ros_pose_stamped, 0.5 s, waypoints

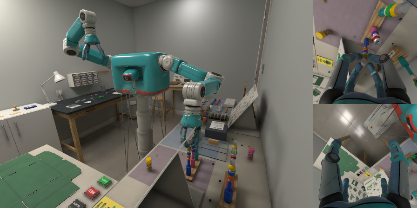R 350 -60 517, 0 0 -100, 0 100 0, 126, tips 0 -73 123, 72 0 123, 0 72 123, -72 0 123. L 428 560 161, 17 0 -99, -93 32 -16, 20, tips 0 16 124, 17 0 123, 0 -17 123, -17 0 123. Base. Camera 935 734 496, -80 -52 -29, -53 85 -5
right_pose: {position: {x: 0.3495, y: -0.0604, z: 0.5175}, orientation: {x: 0.000, y: -1.000, z: 0.000, w: 0.001}}
right_gripper: {position: 0.1261}
right_thumb: {thumb_x: 0.0000, thumb_y: -0.0726, thumb_z: 0.1232}
right_index: {index_x: 0.0724, index_y: 0.0000, index_z: 0.1233}
right_middle: {middle_x: 0.0000, middle_y: 0.0724, middle_z: 0.1233}
right_ring: {ring_x: -0.0724, ring_y: 0.0000, ring_z: 0.1233}
left_pose: {position: {x: 0.4279, y: 0.5597, z: 0.1605}, orientation: {x: -0.581, y: 0.809, z: -0.050, w: 0.068}}
left_gripper: {position: 0.0197}
left_thumb: {thumb_x: 0.0000, thumb_y: 0.0163, thumb_z: 0.1236}
left_index: {index_x: 0.0167, index_y: 0.0000, index_z: 0.1233}
left_middle: {middle_x: 0.0000, middle_y: -0.0168, middle_z: 0.1229}
left_ring: {ring_x: -0.0167, ring_y: 0.0000, ring_z: 0.1233}
base: {forward: 0.0000, left: 0.0000, turn_left: 0.000}

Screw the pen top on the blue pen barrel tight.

right_pose: {position: {x: 0.3495, y: -0.0603, z: 0.5175}, orientation: {x: 0.000, y: -1.000, z: 0.000, w: 0.000}}
left_pose: {position: {x: 0.4280, y: 0.5599, z: 0.1606}, orientation: {x: -0.581, y: 0.810, z: -0.050, w: 0.068}}
left_gripper: {position: 0.0000}
left_thumb: {thumb_x: 0.0000, thumb_y: 0.0041, thumb_z: 0.1205}
left_index: {index_x: 0.0038, index_y: 0.0000, index_z: 0.1199}
left_middle: {middle_x: 0.0000, middle_y: -0.0040, middle_z: 0.1191}
left_ring: {ring_x: -0.0040, ring_y: 0.0000, ring_z: 0.1197}
